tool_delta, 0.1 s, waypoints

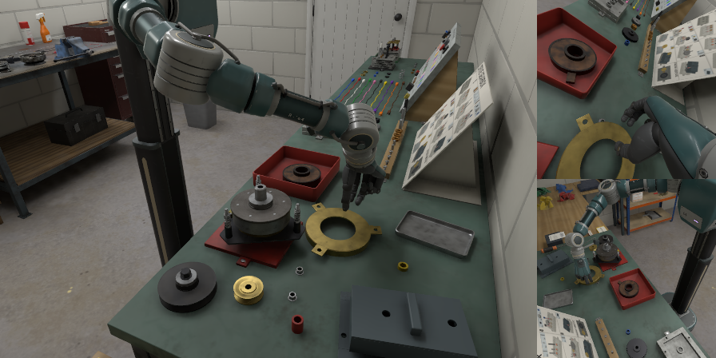R 180 474 695, -15 98 -13, 58 19 80, 36, tips 15 21 124, 24 72 125, 6 72 126, -10 40 66, -21 39 59. Base. Camera 534, -1 51 86, 100 2 0

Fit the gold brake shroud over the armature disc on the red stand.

R499504520500500501501t500500500i500501501m500500500r500500499l501500499 B500500500
